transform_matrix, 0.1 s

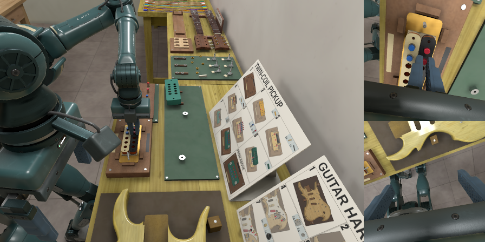R 364 -220 1163, 0 0 -100, 0 -100 0, 110. L 357 145 917, 1 0 -100, 99 14 1, 7. Base. Camera 525 -386 1471, -2 73 -68, 100 7 5
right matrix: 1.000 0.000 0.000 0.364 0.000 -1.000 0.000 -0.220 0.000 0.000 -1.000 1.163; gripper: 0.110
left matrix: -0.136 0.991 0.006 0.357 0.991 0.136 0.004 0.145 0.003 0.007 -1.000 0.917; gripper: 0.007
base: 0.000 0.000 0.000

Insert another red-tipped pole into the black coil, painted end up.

left matrix: -0.136 0.991 0.005 0.357 0.991 0.136 0.003 0.145 0.003 0.006 -1.000 0.907; gripper: 0.000
